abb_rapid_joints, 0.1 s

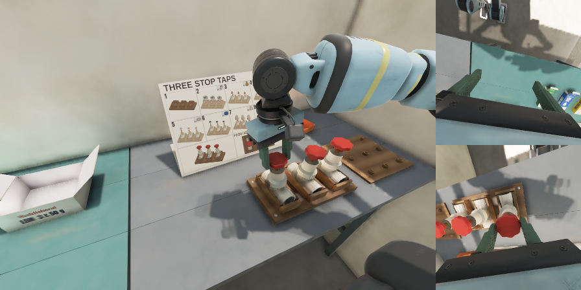R joints 145 50 -103 111 104 -102 59, 457 -284 950, -10 -21 -97, -1 98 -21, 49. L joints 141 64 -81 134 -65 102 -106, 349 260 995, 0 0 -100, 0 100 0, 110. Torso joints 332. Base. Camera 218 -32 1245, 73 -29 -62, -37 -93 0
T_ROB_R: MoveAbsJ [145.2,50.4,-103.4,111.4,104.0,-102.4,59.3], vmax, fine, tool0;
T_ROB_R: g_MoveTo 49.1;
T_ROB_L: MoveAbsJ [140.8,63.9,-80.6,134.1,-65.4,102.5,-106.4], vmax, fine, tool0;
T_ROB_L: g_MoveTo 110.0;
Set_torso [332.3];
Set_base [0.0,0.0,0.0];

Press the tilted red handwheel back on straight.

T_ROB_R: MoveAbsJ [145.2,53.6,-102.4,113.1,103.7,-100.5,58.8], vmax, fine, tool0;
T_ROB_R: g_MoveTo 39.1;
Set_base [0.1,0.0,0.0];
